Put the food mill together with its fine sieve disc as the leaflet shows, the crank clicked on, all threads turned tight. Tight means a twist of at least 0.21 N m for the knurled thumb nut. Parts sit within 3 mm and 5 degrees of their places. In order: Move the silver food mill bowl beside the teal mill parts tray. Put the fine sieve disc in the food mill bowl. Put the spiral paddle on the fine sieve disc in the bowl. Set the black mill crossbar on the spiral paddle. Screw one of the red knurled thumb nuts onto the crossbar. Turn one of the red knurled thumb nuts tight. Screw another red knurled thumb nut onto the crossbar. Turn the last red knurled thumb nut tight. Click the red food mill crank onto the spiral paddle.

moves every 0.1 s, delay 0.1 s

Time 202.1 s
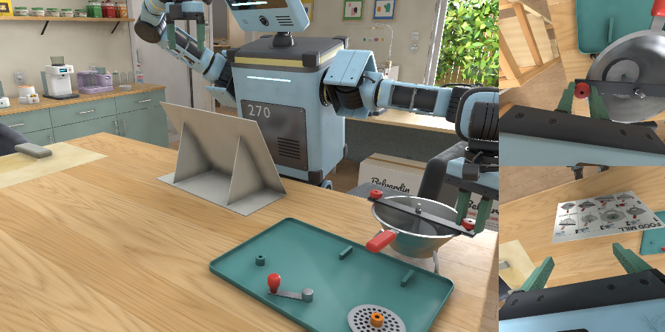C520 R457512549500600500579500439110e420495605 L615591420500600500447501584026e645544491

hold
hold
hold
hold
L499500500501507500500
L499501500501523500500
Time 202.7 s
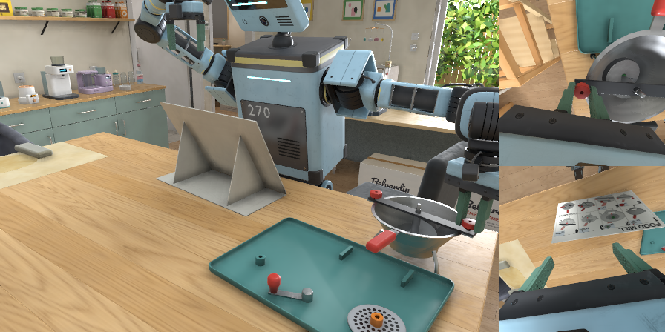C520 R457512549500600500579500439110e420495605 L615591420500600499447501585026e645544491

L499501500501535501500
L500502500501539501500
L500502500501540500500
L499502500501540500500
L499502500501539500500
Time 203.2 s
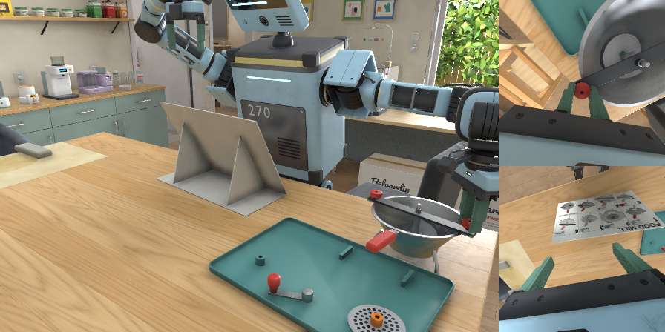C520 R457512549500600500579500439110e420495605 L615591420500600499504501600026e645544491

L499502500501540500500
L500501500501540500500
L500501500501539500500
L499501500501539500500
L499502500501540500500
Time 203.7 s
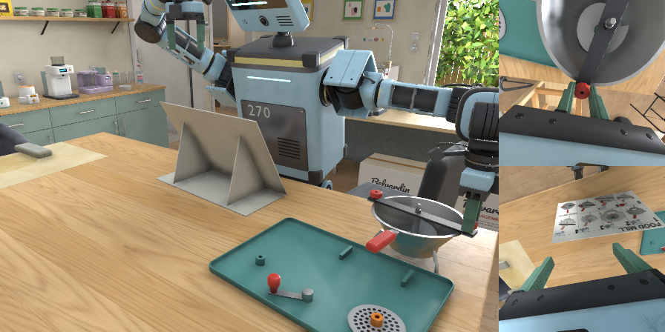C520 R457512549500600500579500439110e420495605 L615591420500600499571501571026e645544491

L500502500501540500500
L500502500500540500500
L500501500500539500500
L500501500501539500500
L500502500500540499500
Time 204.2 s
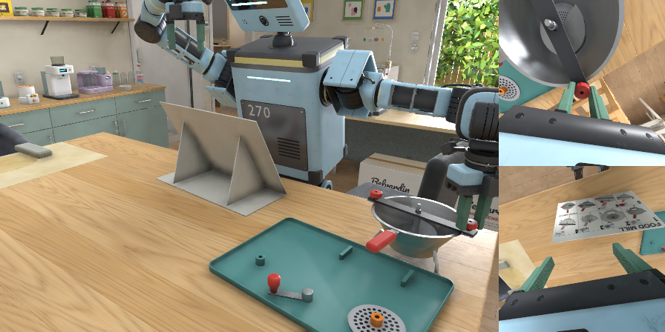C520 R457512549500600500579500439110e420495605 L615591420500600500600500504026e645544491

L500502500500539500500
L500501500501539500500
L500501500500540500500
L500502500500540500500
L500501500501539500500
